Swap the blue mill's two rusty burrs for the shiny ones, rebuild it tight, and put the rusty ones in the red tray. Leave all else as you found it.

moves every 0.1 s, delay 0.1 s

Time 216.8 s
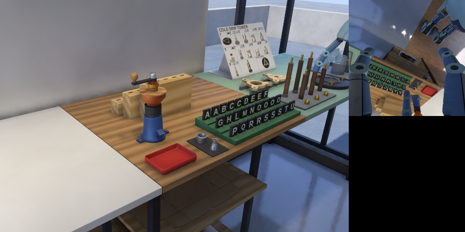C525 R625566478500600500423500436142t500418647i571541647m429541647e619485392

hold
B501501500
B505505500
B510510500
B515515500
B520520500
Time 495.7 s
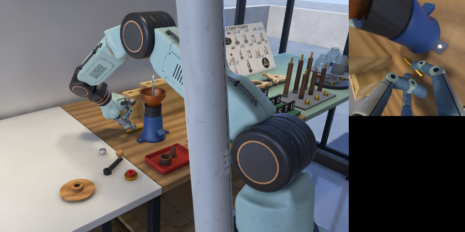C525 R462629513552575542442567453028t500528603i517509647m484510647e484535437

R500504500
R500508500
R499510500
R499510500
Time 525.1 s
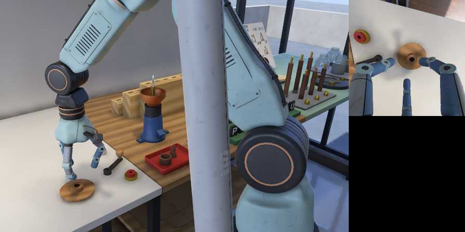C525 R436624426500600500408500462060t500462646i533519646m467519647e495501406

R499511498
hold
R501500500
hold
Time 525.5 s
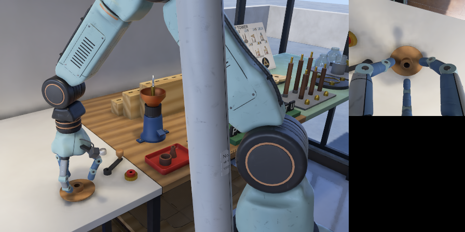C525 R436629425500600500408500462060t500462646i533519646m467519647e494502407

hold
hold
R500506501t500511500i490494500m510494500
R500512501
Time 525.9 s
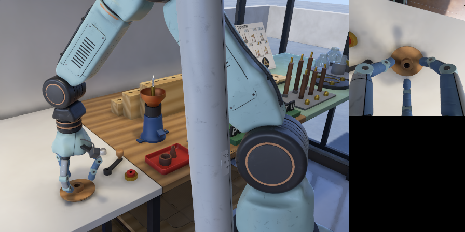C525 R436630425500600500408500462055t500465646i531518646m469518647e493503407

R500512500t500512500i490494500m511494500
R501508500t500512500i490494500m511494500
R501504500t500503500i498499500m502499499
Rt500504498i494497498m506496497
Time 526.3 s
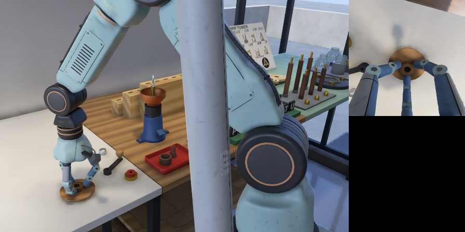C525 R436633425500600500407500462029t500479647i520512647m481512647e491505408

Rt500506497i491495496m509494495
Rt500508496i489494495m511493495
Rt500507497m510494496
Ri491495496
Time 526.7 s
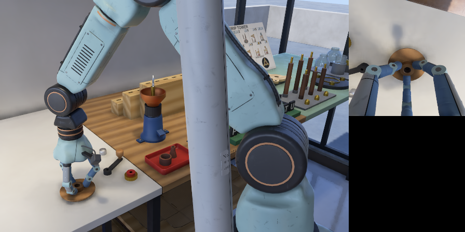C525 R436633425500600500407500462026t500479645i519511646m482510646e491505408

hold
hold
R500492501
R502484504
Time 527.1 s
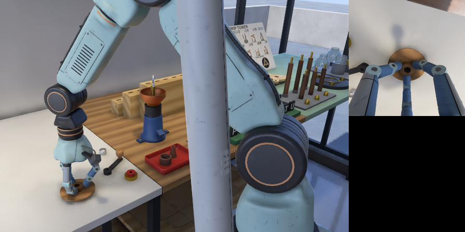C525 R436632425500600500408500462026t500479645i519511646m482510646e492504408

R509475515
R515468527
R521462537
R524459543
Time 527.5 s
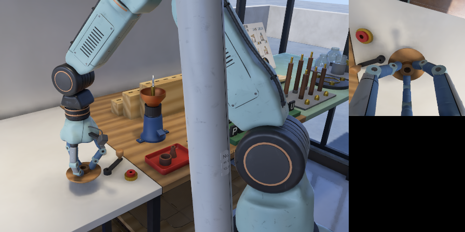C525 R442619435499600500407499462026t500479645i519511646m482510646e502498408

R525459545
R525459546
R526460546500500499500
R526459547
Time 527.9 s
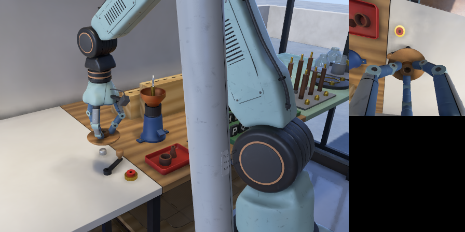C525 R453601455499600500408499462026t500479645i519511646m482510646e512493409

R526461546
R525462546
R526461548
R527462548
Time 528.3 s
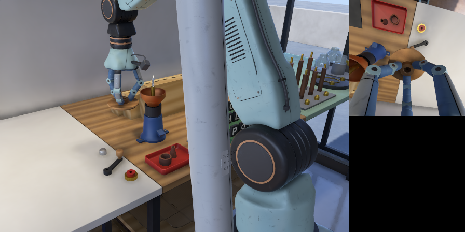C525 R465584476499600500408499462026t500479645i519511646m482510646e517492412

R527465548
R527467549
R526473548
R522483542
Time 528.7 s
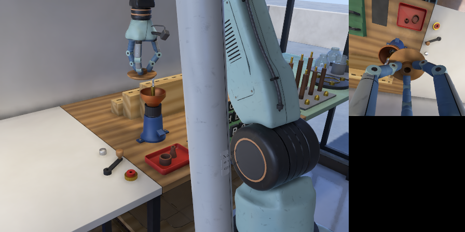C525 R477570497499600500408499462026t500479645i519511646m482510646e519496421

R516499531
R510513518
R504518508
R501514502
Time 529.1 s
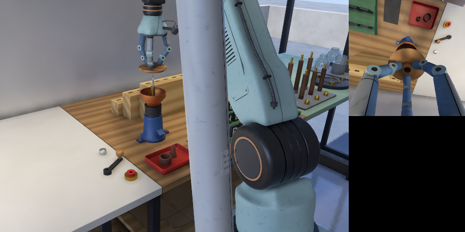C525 R482573506500600500408499462026t500479645i519511646m482510646e518500427

R500508500
hold
hold
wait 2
R499505500
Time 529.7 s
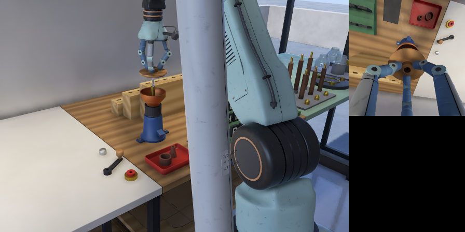C525 R482575506500600500408500462026t500479645i519511646m482510646e518500427

R499510500
R500515500
R500518500
R500517500
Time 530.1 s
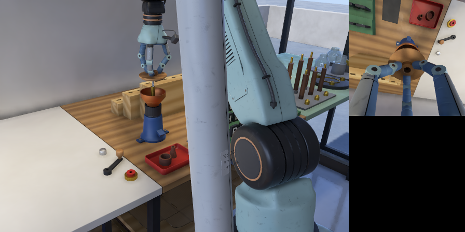C525 R482580506500600500408500462026t500479645i519511646m482510646e518501428

R500514500
hold
R500502500
hold
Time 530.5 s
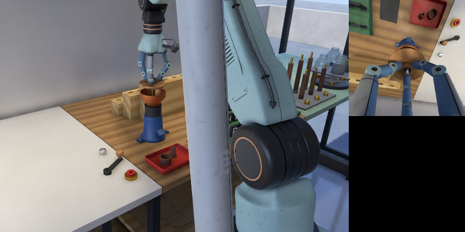C525 R482585506500600500408500462026t500479645i519511646m482510646e518501429

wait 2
R500500500
R500502500
R500505500t500506498i491494496m511494495
R500505500
R500505500
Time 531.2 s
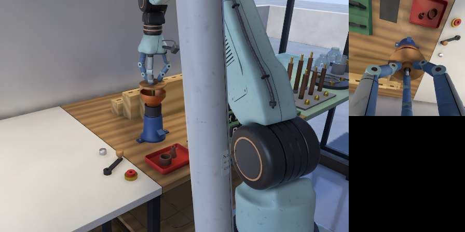C525 R482586506500600500408500462026t500479646i519510646m482510646e517502429

R500505499
R500505500
R500504500
R500504500
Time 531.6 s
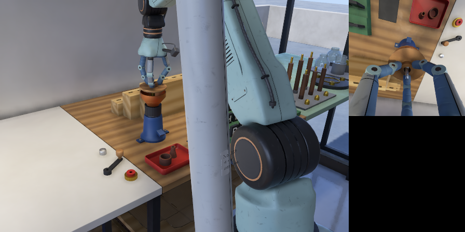C525 R482588506500600500408500462026t500479646i520510646m482510646e517502429

R500505500i490496496m509494495
R500505500
R500505500
R500505500
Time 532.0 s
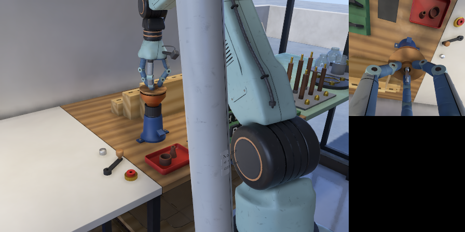C525 R482590506500600500408500462026t500479646i519510646m482510645e517502430

R500505500
R500503500
hold
hold
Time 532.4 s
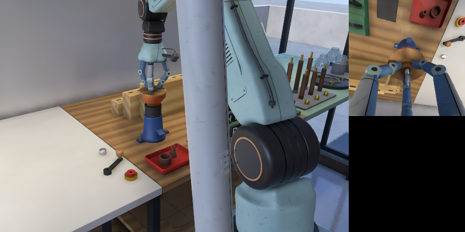C525 R482592506500600500408500462026t500479646i519510646m482510645e517503430

R500501500
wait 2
R500501500500501500500t500504499i495498498m505497498
R500501500500502500500t500501500i499500500m501500500
R500501500500503500500t500498500i502501500m498501500
R500499500t500496500i504502500m497502500
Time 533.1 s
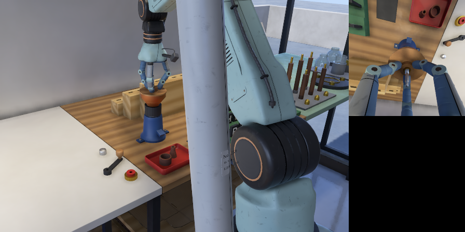C525 R482592506500600500407500464029t500478646i521511646m481511646e517503430

R500491500499500500500t500489500i509506500m490505500
R500481500500497500500t500481500i515509500m483509500
R500471500500497500500t500485500i512508501m486508501
R500466499
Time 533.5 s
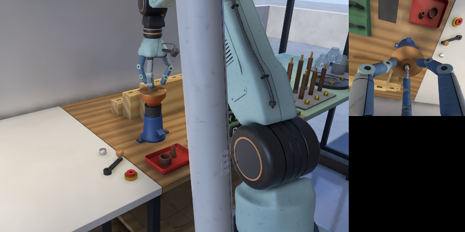C525 R482584506500600500407500462061t500460646i533518646m467519646e518501429

R499475494
R498492487
R495509476
R493522465
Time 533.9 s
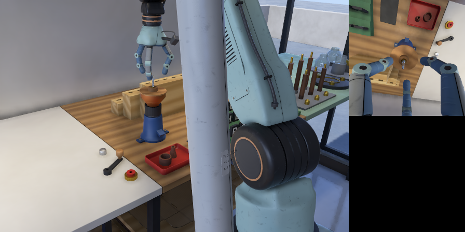C525 R480580500500600500407500462067t500458646i536520647m464520647e519498424

R492531456
R491536451
R491538450
R491540449
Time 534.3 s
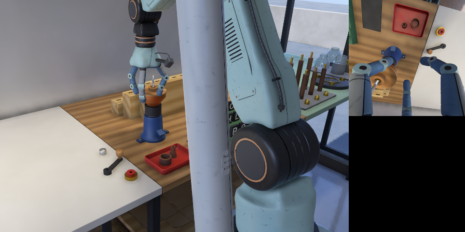C525 R477595480500600500407500462067t500458646i536520647m464520647e519493414

R491540451
R491541451
R491541451
R491541452
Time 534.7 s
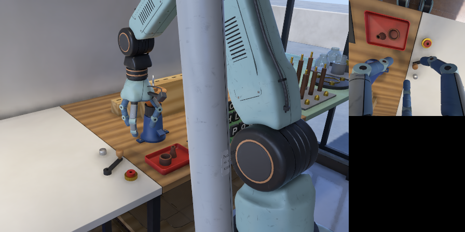C525 R473612458500600500407500462067t500458646i536520647m464520647e517492410

R492539458
R494535466
R496529479
R498520491
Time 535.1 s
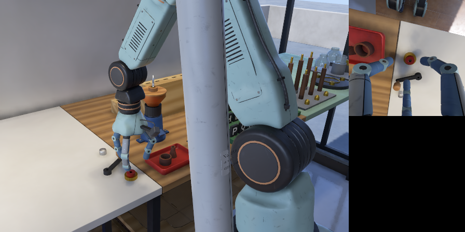C525 R470627443500600500407500462067t500458646i536520647m464520647e511495411

R500510498
hold
R500500500
hold
hold
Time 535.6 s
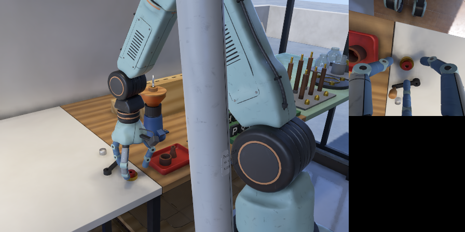C525 R470630443500600500407500462067t500458646i536520647m464520647e509496412

R500509501t500512500i489494500m511494500
R500516501
R500516501t500512500i489494500m511494500
R500511500t500512500i489494500m511494500
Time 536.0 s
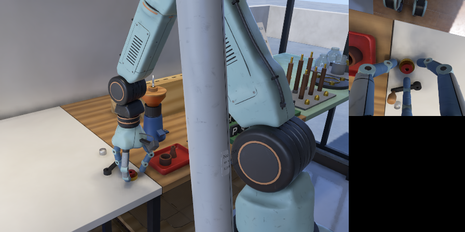C525 R470635443500600499407500462044t500470646i526515647m474515647e506498415

Rt500502500i496498499m503498499
R500502500t500505498i492495497m508495497
Rt500508496i488492494m512493494
Rt500510496i486492494m513493494
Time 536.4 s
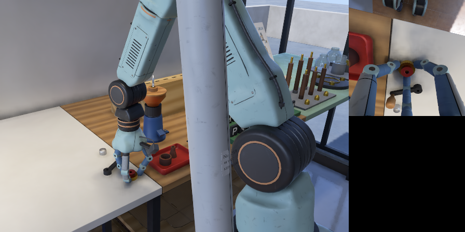C525 R469636443500600499407500462032t500475646i521512646m479512646e506499416

hold
Rm512494495
hold
hold
R500493501501499500500
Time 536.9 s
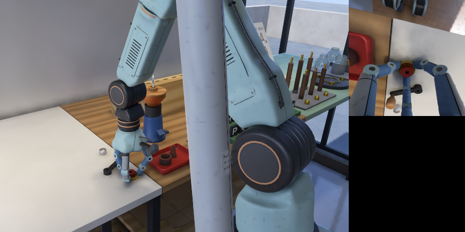C525 R470636443500600499407500462032t500476646i521512646m479511645e506499416

R501484504501497500500
R503472513500492500500
R505463524500487500500
R506457532500481500500
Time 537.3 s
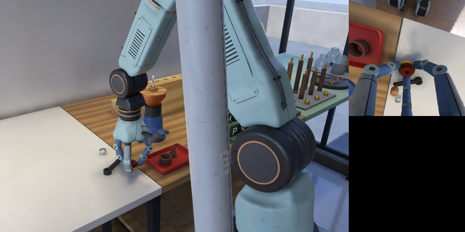C525 R471626449500600500412500452032t500476646i521512646m479511645e512495412

R507453538500475500500
R507452540500472499500
R508453541500470499500
R508453542500469500500
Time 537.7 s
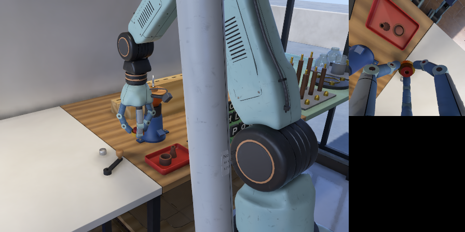C525 R474605466500600500438500422032t500476646i520512646m479511645e519491411

R508453542500468500500
R508454542500468499500
R507456542500469499500
R507456544500471500500
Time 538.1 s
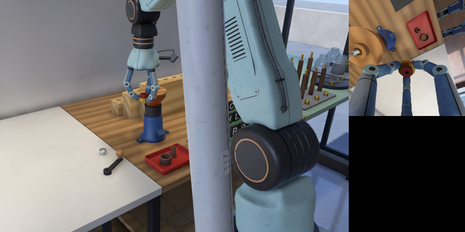C525 R477585484500600499480499402032t500476646i520512646m479511645e520493414

R508459544500474500500
R508468541501478500500
R507479536501483500500
R504498525500489500500
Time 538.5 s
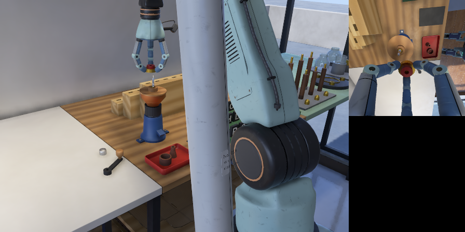C525 R481571502500600500513500401032t500476646i520512646m479511645e519498424

R502512515500493500500
R501517506501496500500
R500514501
R500508500
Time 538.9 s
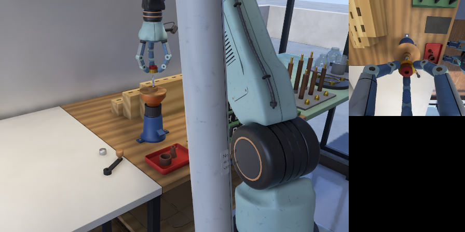C525 R482577506500600500521500402032t500476646i520512646m479511645e518500427

R500503500
hold
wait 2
R500501500
R500503500
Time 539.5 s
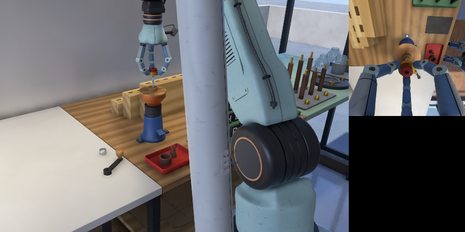C525 R482577506500600500520500402032t500476646i520512646m479511645e518500427

R500504500
R500505500
R500505500
R500505500
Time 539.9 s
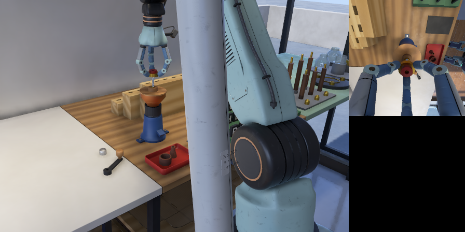C525 R482579506500600500520500402032t500476646i520512646m479511645e518501428

R500505500
R500505500
R500504500
R500504500
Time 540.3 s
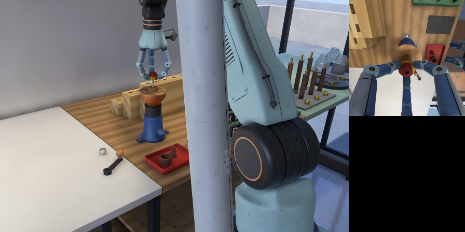C525 R482582506500600500520500402032t500476646i520512646m479511645e518501428

R500505500
R500505500
R500504500
R500504500
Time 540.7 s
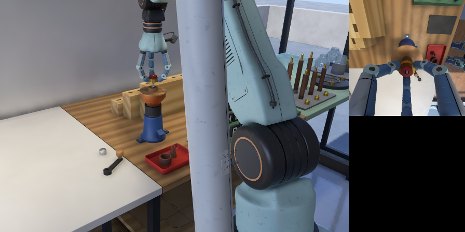C525 R482584506500600500520500402032t500476646i520512646m479511645e518501428

R500505500
R500505500
R500505500
R500505500
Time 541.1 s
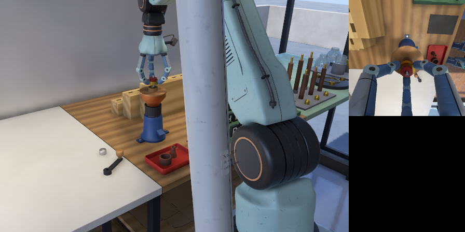C525 R482586506500600500520500402032t500476646i520512646m479511645e517502429

R500504500
hold
hold
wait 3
R500501500500525500500
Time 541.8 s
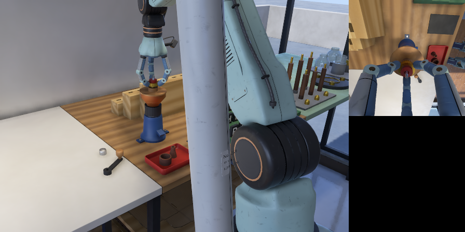C525 R482587506500600500520500402032t500476645i520512646m479511645e517502429

R499501500500550500500
R499501500500559500500
R500501500500561500500
R500501500500561500500
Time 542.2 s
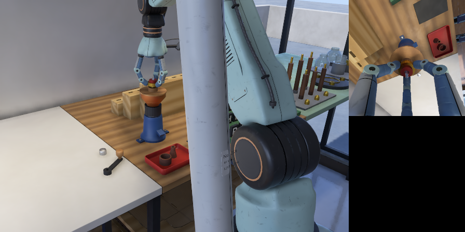C525 R482587506500600500453500412032t500476646i521512646m480512645e517502429

R500501500500561500500
R499501500500559500500
R499501500501559500500
R500501500501560500500
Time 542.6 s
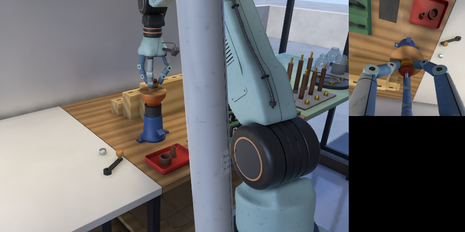C525 R481587506500600500402500482032t500476646i521512646m480512645e517502429

R500501500500560500500
R499501500500561500500
R499501500500560500500
R500501500501560500500
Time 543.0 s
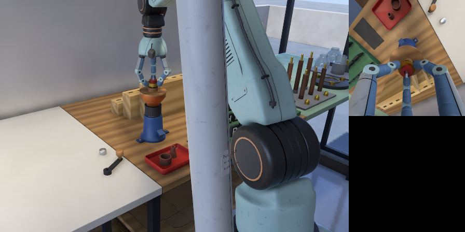C525 R481587506500600500425500566032t500476646i520512646m479511645e517502429

R500501500501559500500
R500501500501560500500
R500501500500561501500
R499501500500560501500
